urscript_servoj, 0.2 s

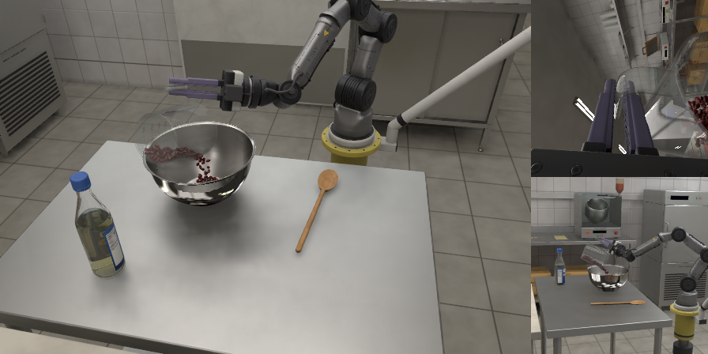R joints 26 -29 78 74 -133 58 68, 391 -357 297, 41 -89 21, 34 -7 -94, 10. Camera 1190 17 704, -78 -19 -60, -21 98 -3
servoj([0.4568, -0.5114, 1.3656, 1.2900, -2.3289, 1.0204, 1.1791])
rq_move(224)

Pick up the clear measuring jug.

servoj([0.4625, -0.5346, 1.4004, 1.2993, -2.3529, 1.0578, 1.2463])
rq_move(255)
